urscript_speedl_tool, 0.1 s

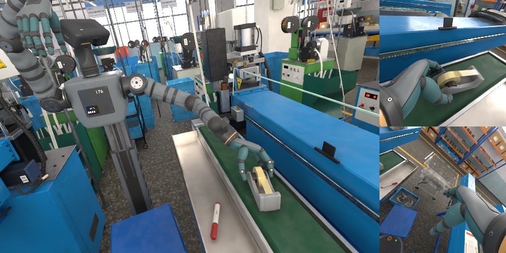R -369 -5 602, 0 100 0, 20 0 -98, 96, tips 15 -12 123, 21 106 124, 4 106 125, -13 107 122, -28 104 102. L 159 454 544, 2 74 -67, -100 0 -3, 67, tips 15 -6 124, 21 -87 126, 4 -87 125, -13 -88 122, -28 -90 109. Camera 1420, -6 42 91, 99 14 0

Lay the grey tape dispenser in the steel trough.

speedl(in_tool([0.000, 0.000, 0.000, 0.00, 0.00, 0.00]), a=5) # right
rq_move(0) # right
set_thumb([0.000, 0.000, 0.000]) # right
set_index([0.000, 0.000, 0.000]) # right
set_middle([0.000, 0.000, 0.000]) # right
set_ring([0.000, 0.000, 0.000]) # right
set_little([0.000, 0.000, 0.000]) # right
speedl(in_tool([0.012, 0.001, 0.014, 0.01, -0.22, 0.01]), a=5) # left
rq_move(75) # left
set_thumb([0.000, 0.000, 0.000]) # left
set_index([0.000, 0.000, 0.000]) # left
set_middle([0.000, -0.012, 0.000]) # left
set_ring([0.000, 0.000, 0.000]) # left
set_little([-0.004, -0.011, -0.002]) # left
